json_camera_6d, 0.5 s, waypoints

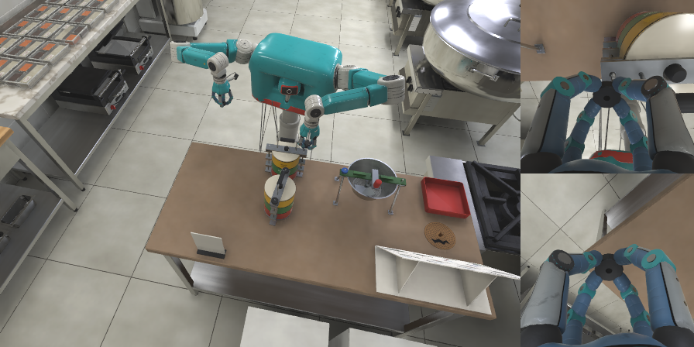R -179 -340 1410, -1 58 81, -9 81 -58, 21, tips 0 -16 123, 18 0 122, 0 18 122, -16 0 123. L 204 -126 1292, -1 59 80, -85 42 -32, 21, tips 0 17 123, 17 0 123, 0 -18 123, -17 0 123. Base. Camera 1201, 0 -59 -81
{"right": {"position": [-0.179, -0.340, 1.410], "rotation": [0.996, 0.080, -0.048, -0.093, 0.809, -0.581], "gripper": 0.021, "thumb": [0.000, -0.016, 0.123], "index": [0.018, 0.000, 0.122], "middle": [0.000, 0.018, 0.122], "ring": [-0.016, 0.000, 0.123]}, "left": {"position": [0.204, -0.126, 1.292], "rotation": [0.530, 0.684, -0.501, -0.848, 0.424, -0.318], "gripper": 0.021, "thumb": [0.000, 0.017, 0.123], "index": [0.017, 0.000, 0.123], "middle": [0.000, -0.018, 0.123], "ring": [-0.017, 0.000, 0.123]}, "base": [0.000, 0.000, 0.000]}

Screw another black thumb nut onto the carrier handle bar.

{"right": {"position": [-0.088, -0.260, 1.367], "rotation": [0.981, -0.154, 0.121, 0.196, 0.796, -0.573], "gripper": 0.006, "thumb": [0.000, -0.005, 0.117], "index": [0.002, -0.002, 0.115], "middle": [-0.002, 0.004, 0.115], "ring": [0.000, -0.002, 0.114]}, "left": {"position": [0.195, -0.126, 1.294], "rotation": [0.550, 0.676, -0.491, -0.835, 0.438, -0.333], "gripper": 0.006, "thumb": [0.000, 0.006, 0.117], "index": [0.002, 0.001, 0.116], "middle": [0.000, -0.001, 0.114], "ring": [-0.002, 0.001, 0.116]}, "base": [0.000, 0.000, 0.000]}
